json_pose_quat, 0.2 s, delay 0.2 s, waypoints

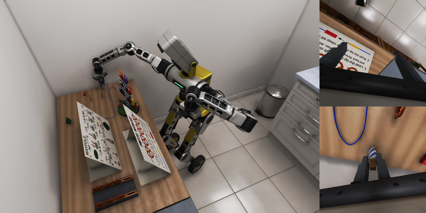R 366 -647 65, 0 0 -100, 100 10 0, 18. L 300 259 314, 0 0 -100, 0 100 0, 110. Base. Camera 863 680 1147, -45 -53 -72, -75 66 -1
{"right": {"position": [0.366, -0.647, 0.065], "rotation": [0.001, 0.672, 0.740, 0.001], "gripper": 0.018}, "left": {"position": [0.300, 0.259, 0.314], "rotation": [0.000, -0.001, 1.000, 0.000], "gripper": 0.110}, "base": [0.000, 0.000, 0.000]}

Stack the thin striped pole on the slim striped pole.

{"right": {"position": [0.375, -0.615, 0.138], "rotation": [-0.004, 0.673, 0.739, 0.006], "gripper": 0.000}, "left": {"position": [0.299, 0.260, 0.314]}}
